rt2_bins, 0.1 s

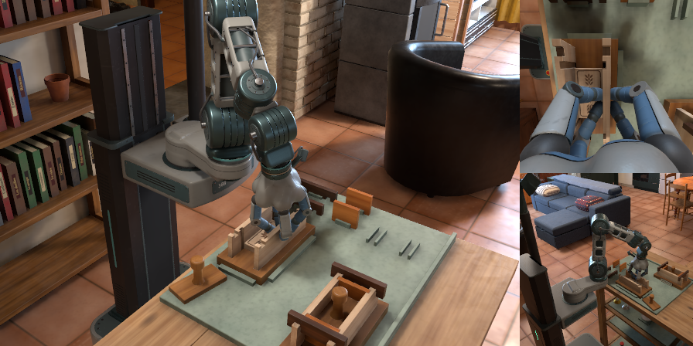R 448 -154 85, 1 18 -98, 71 -69 -12, 15, tips 0 -17 155, 17 0 155, 0 17 156, -17 0 156. Base. Camera 950 -983 803, -48 71 -51, 82 57 2

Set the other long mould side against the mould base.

0 128 128 127 128 128 128 255 128 128 128 128 128 128 128 128 128 128 128 128 128 128 128
